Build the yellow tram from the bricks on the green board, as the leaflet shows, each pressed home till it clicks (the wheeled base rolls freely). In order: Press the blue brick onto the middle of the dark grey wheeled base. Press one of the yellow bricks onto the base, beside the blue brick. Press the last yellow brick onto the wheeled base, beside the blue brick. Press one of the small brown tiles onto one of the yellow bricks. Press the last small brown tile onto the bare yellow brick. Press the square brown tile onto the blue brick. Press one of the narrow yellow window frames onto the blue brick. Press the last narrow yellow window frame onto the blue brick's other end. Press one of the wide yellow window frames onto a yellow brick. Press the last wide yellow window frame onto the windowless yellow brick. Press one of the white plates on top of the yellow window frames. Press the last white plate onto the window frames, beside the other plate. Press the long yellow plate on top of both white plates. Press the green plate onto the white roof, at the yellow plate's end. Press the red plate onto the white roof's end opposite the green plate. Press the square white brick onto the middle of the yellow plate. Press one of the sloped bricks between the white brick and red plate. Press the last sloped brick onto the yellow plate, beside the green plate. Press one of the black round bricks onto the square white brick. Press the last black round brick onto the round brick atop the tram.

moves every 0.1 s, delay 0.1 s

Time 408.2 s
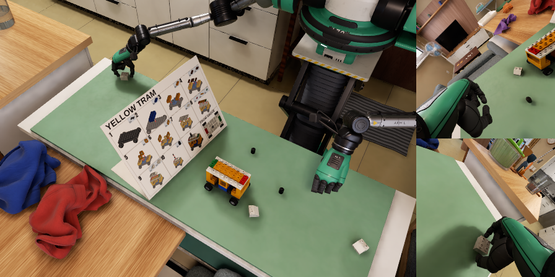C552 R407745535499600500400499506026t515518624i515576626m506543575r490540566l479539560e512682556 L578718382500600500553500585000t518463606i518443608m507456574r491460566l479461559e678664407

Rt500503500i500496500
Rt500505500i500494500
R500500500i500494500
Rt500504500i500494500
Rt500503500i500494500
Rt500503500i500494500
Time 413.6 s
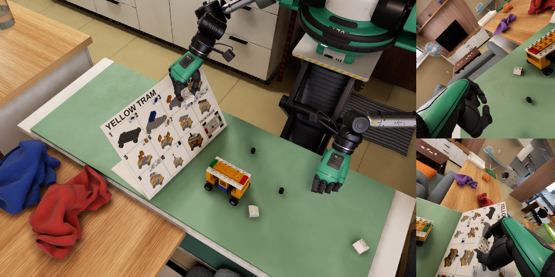C552 R484686436499600501422500438015t515525624i516565625m507545563r490543556l478541551e501674527 L578718382500600500553500585000t518463606i518443608m507456574r491460566l479461559e678663407

R529523463500493500500
R529523462500493500500
R529523462500493500500
R529523463499492500500
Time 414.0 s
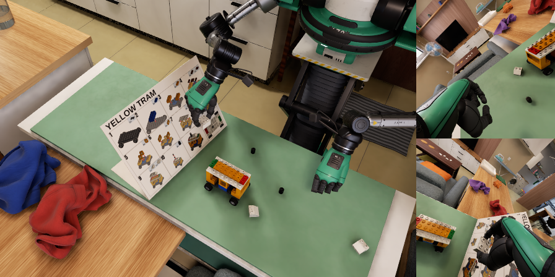C552 R497696419499600501429500429015t515525624i516565625m507545563r490543556l478541551e507679514 L578718381500600500553500585000t518463606i518443608m507456574r491460566l479461559e678663407

R529524463499492500500
R528524464499493500500
R525525469499494500500
R520525475500494500500
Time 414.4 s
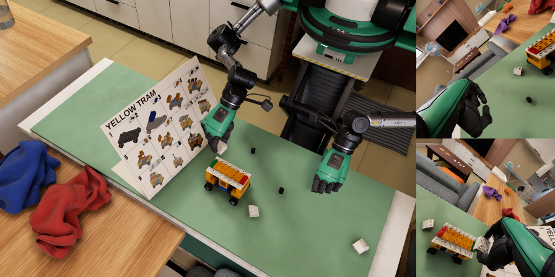C552 R510706403499600501437500422015t516525624i516565625m507545563r490543556l478541551e514683503 L578718381500600500553500585000t518463606i518443608m507456574r491460566l479461559e678663407

R512522485e507503492
R505518494499498500500
R501510499
R500503500
